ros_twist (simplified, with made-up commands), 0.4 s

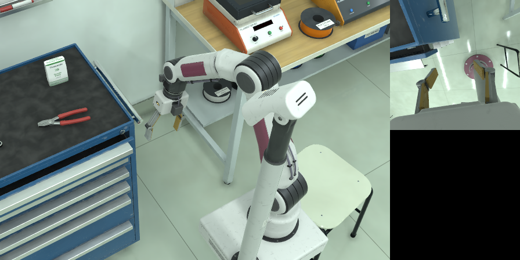R 461 145 105, 3 18 -98, 0 -98 -18, 104. Camera -554 776 1560, 51 -39 -77, -55 -83 5

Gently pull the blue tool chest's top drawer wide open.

twist: {linear: {x: 0.031, y: 0.229, z: 0.017}, angular: {x: 0.26, y: -0.04, z: 0.00}}
gripper: {position: 0.104}
